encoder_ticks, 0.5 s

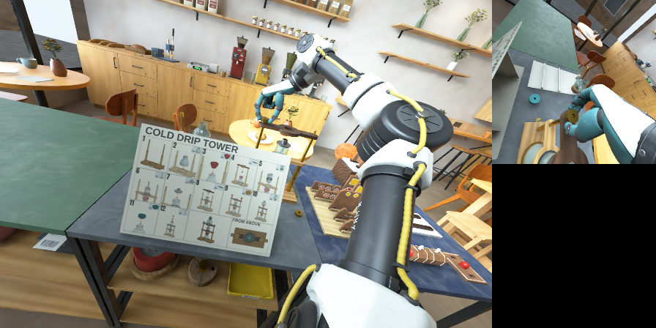R joints 19 121 60 135 -76 -30, 427 -652 1070, 0 0 -100, 100 8 0, 26, tips 15 27 124, 24 67 125, 6 69 125, -10 40 66, -21 39 60. Torso joints 138. Base. Head -57 23. Camera 179 -84 1239, 37 -77 -51, -81 -54 23
2265,3427,2734,3581,1185,1702,26,15,27,124,24,67,125,6,69,125,-10,40,66,-21,39,60,138,0,0,2048,1396,2308

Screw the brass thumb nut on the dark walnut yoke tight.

2465,3303,3003,3115,1152,2305,6,18,60,110,22,49,119,5,51,118,-10,40,63,-21,39,57,138,0,0,2048,1397,2308
